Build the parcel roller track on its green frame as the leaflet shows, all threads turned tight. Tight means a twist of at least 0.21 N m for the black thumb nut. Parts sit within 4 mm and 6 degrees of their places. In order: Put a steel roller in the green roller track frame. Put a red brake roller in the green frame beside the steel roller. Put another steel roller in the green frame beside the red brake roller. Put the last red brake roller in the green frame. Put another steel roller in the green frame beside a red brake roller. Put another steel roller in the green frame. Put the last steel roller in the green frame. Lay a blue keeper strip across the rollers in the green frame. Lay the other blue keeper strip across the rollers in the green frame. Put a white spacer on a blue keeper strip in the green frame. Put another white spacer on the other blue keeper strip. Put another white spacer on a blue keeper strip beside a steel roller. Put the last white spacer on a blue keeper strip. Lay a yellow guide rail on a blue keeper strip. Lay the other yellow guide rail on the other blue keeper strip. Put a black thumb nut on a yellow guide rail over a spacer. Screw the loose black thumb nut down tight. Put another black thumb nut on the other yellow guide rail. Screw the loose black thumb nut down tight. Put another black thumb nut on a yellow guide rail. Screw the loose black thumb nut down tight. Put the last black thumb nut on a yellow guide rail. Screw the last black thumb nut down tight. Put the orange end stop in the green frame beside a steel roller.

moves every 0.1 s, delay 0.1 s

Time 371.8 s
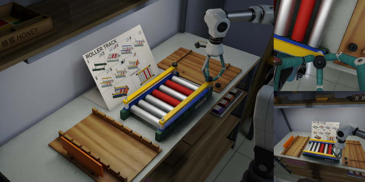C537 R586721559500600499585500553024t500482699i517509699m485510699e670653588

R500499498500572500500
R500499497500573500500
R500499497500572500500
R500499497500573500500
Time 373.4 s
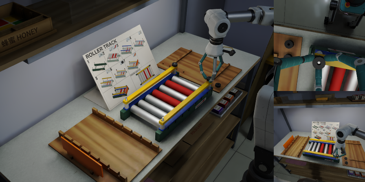C537 R586722559500600501411500454024t500481699i515510699m483508699e669655588

Rt500507498i491497497m514493495e508465493
Rt500508498i489497497m515492495
Rt500507498i491497497m513493495
Rt500508498i490497497m515492495
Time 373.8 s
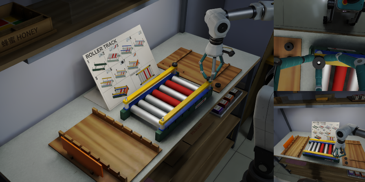C537 R586722559500600501409500458024t500481699i515509698m483508699e670646587

Rt499509498i489496497
hold
R500499498500497500500t500504499i495498499m508496498
R500499498500492500500t500499500i501500500m501500500
R500499498500477500500m499500500
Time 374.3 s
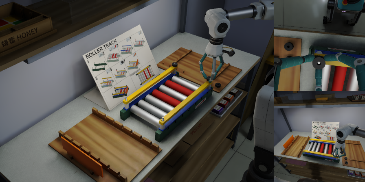C537 R586722559500600500410500456024t500481699i515509699m482508699e670646586

R500499499500455500500t500499500i502501500m499501500e505504500
R500499499500437500500t500498500i502501500m499502500
R500499499500427501500t500498500i503502500m499502500
R500499498500424500500t500498500e504505500
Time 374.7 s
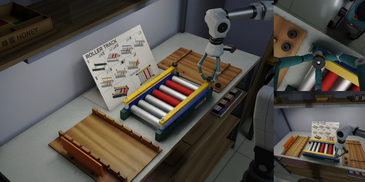C537 R586722559500600500444500417030t500478699i517510699m480509699e670646587

R500499498500423500500t500498500i502501500m499501500
R500499499501423500500i502501501m499502500
R500499499501423501500t500499500e506506500
R500499499500423501500
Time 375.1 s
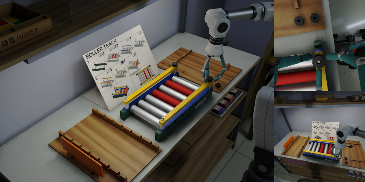C537 R586722559500600500529500404035t500476699i520512699m479511699e670648587

R500498498500423500500i501500500
R500499498500423500500e503504500
R499499499501423500500
R500499499501423501500
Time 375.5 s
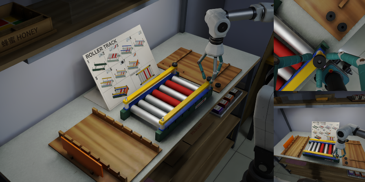C537 R586722559500600499588500452036t500476699i521512700m479512700e671649587

R500499498500423500500e503505501
R501499498500423500500
R500498499500423500500e502504500
R500498499500423500500
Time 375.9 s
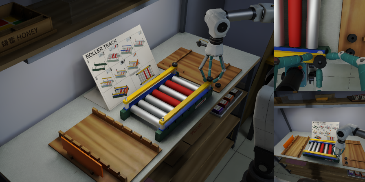C537 R586722559500600499588500548036t500476699i521512700m479512700e670650587

R500499499500423500500e502503500
R500499498500423500500
R500499498500423501500
R500499498500423501500e504503499
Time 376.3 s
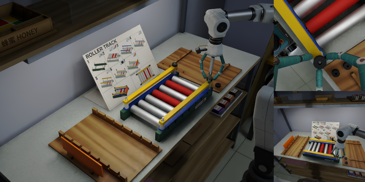C537 R586722559501600499528501596036t500476699i521512700m479512699e670651587

R500499499500423500500
R500499499501423500500
R500499498501422500500
R500499498500422500500
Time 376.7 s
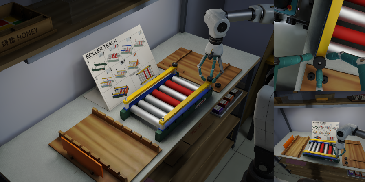C537 R586722559500600500434500575036t500476699i521512700m479512699e670652588

R500499498500423500500e503502500
R500499498500437500500
R500498499500460500500
hold
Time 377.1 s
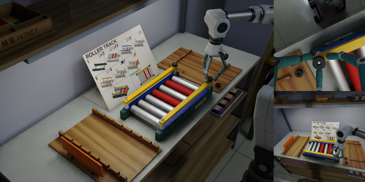C537 R586722559500600500400500503036t500476699i521512700m479512699e670653588

R500499499
hold
R500499498
Rt500503500i497499500m503499500
R500498498501502500500t500505500i495498500m504498500
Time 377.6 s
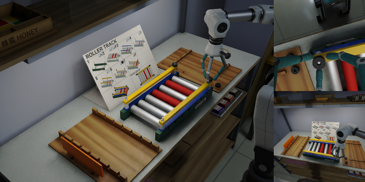C537 R586722559500600500400500494036t500476699i521512700m479512699e669653588

R500498499501504500500t500505500i495497500m504498500
R500498499500506500500t500501499i498498499m503498499
R500499499500512500500t500504498i494496497m507496497
R500499499500531500500t500505498
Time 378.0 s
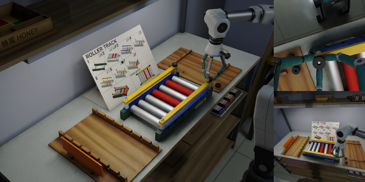C537 R586722559500600500400500497027t500480699i517509699m482511700e669653588

R500499498500552500500t500504499m505496498e504499500
R500498498500568500500t500505499m505495498
R500498498500575500500t500506499i493497498m507494498
R500498498500577500500m507493498
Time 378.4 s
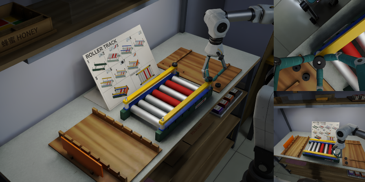C537 R586722559501600500410501545025t500481698i516508698m483511699e669652588

R500499498500577500500t500505499
R500499498500577500500i493497498
R500499498501577500500
R500499498501577500500
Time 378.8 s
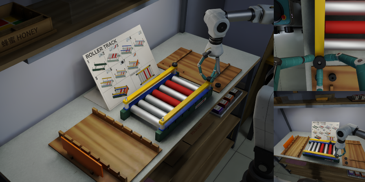C537 R586722559501600499478501598025t500482699i516509698m483510699e669653588

R500499498500577500500
R500499498500578500500
R501499499500578500500
R500499498500578500500i491496497m507495497
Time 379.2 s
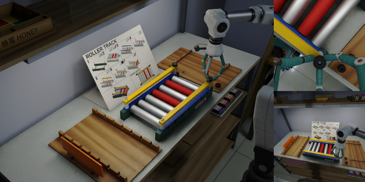C537 R586722559500600499562500578025t500482699i516509699m483510699e670653588

R500499498500577500500
R500499498500577500500
R500499498500577500500
R500499498500577500500
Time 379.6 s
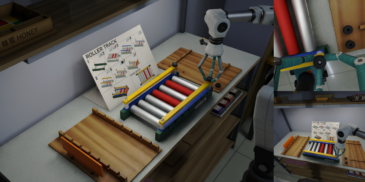C537 R586722559500600499599500511024t500482699i517509699m484510699e670654588

R501499498500577500500i490497497
R500498498500578500500t500506498i488496497m508495498
R500498498500578500500t500508497i487496496m509494497
R500499498500578500500i487495496m510494497
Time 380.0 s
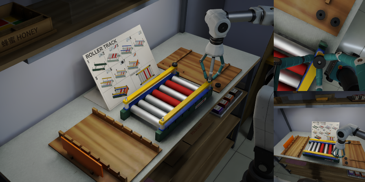C537 R586722559499600500563500422024t500481699i517508698m484509699e670655588

R500499498500577500500
R500499498500577500500
R500498498500577500500
R500498498500577500500
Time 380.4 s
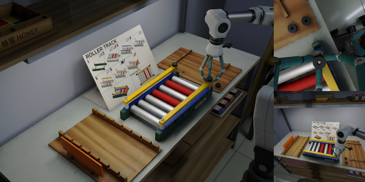C537 R586722559499600500478500402024t500481698i516508698m484509699e670655588

R500499498500573500500t500507498i489497497m508496497
R500499498500553500500t500505499i491498498m507498498
R500498498500529500500
hold
